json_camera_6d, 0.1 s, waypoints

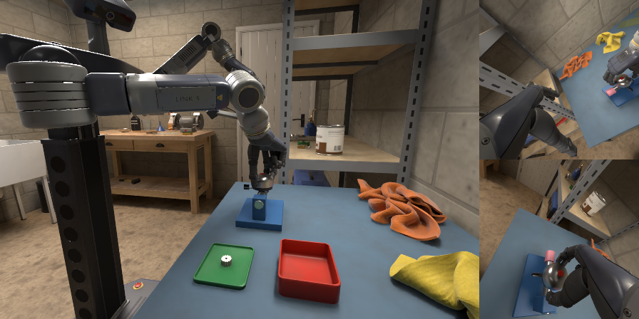R 58 49 587, 0 98 20, 56 -17 81, 62, tips 15 8 124, 23 85 125, 6 85 125, -10 41 66, -22 39 59. L 13 -202 772, 1 98 21, -98 -3 19, 96, tips 15 12 123, 23 -106 124, 6 -106 125, -10 -40 66, -21 -39 60. Base. Camera 279, -1 -98 -21
{"right": {"position": [0.058, 0.049, 0.587], "rotation": [-0.831, -0.110, 0.546, 0.557, -0.168, 0.813], "gripper": 0.062, "thumb": [0.015, 0.008, 0.124], "index": [0.023, 0.085, 0.125], "middle": [0.006, 0.085, 0.125], "ring": [-0.010, 0.041, 0.066], "little": [-0.022, 0.039, 0.059]}, "left": {"position": [0.013, -0.202, 0.772], "rotation": [-0.192, 0.211, -0.958, -0.981, -0.034, 0.189], "gripper": 0.096, "thumb": [0.015, 0.012, 0.123], "index": [0.023, -0.106, 0.124], "middle": [0.006, -0.106, 0.125], "ring": [-0.010, -0.040, 0.066], "little": [-0.021, -0.039, 0.060]}, "base": [0.000, 0.000, 0.000]}

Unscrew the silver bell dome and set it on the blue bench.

{"right": {"position": [0.058, 0.048, 0.588], "rotation": [-0.466, -0.181, 0.866, 0.885, -0.106, 0.454], "gripper": 0.062, "thumb": [0.015, 0.008, 0.124], "index": [0.023, 0.086, 0.125], "middle": [0.007, 0.086, 0.125], "ring": [-0.010, 0.041, 0.065], "little": [-0.021, 0.040, 0.059]}, "left": {"position": [0.014, -0.203, 0.773], "rotation": [-0.192, 0.210, -0.959, -0.981, -0.032, 0.189], "gripper": 0.096, "thumb": [0.015, 0.012, 0.123], "index": [0.023, -0.106, 0.124], "middle": [0.006, -0.106, 0.125], "ring": [-0.009, -0.040, 0.067], "little": [-0.021, -0.039, 0.060]}, "base": [0.000, 0.000, 0.000]}
